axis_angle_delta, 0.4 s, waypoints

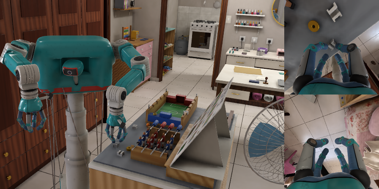R 633 -220 165, -1 0 -100, 98 -21 -1, 27, tips 0 -20 123, 21 0 123, 0 20 123, -21 0 123. L 577 124 45, -1 1 -100, 76 -65 -1, 30, tips 0 22 123, 21 0 123, 0 -21 123, -21 0 123. Base. Camera 1730 -147 675, -89 30 -33, 30 95 4

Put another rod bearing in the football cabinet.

right position: 0.0 0.0 0.0; gripper: 2.7; thumb: 0.0 0.0 0.0; index: 0.0 0.0 0.0; middle: 0.0 0.1 0.0; ring: 0.0 0.0 0.0
left position: 0.6 -0.1 -1.9; rotation: 0.47 -0.56 0.68 0.6; thumb: 0.0 0.0 0.0; index: 0.0 0.0 0.0; middle: 0.0 0.0 0.0; ring: 0.0 0.0 0.0
base: 0.0 0.0 0.0
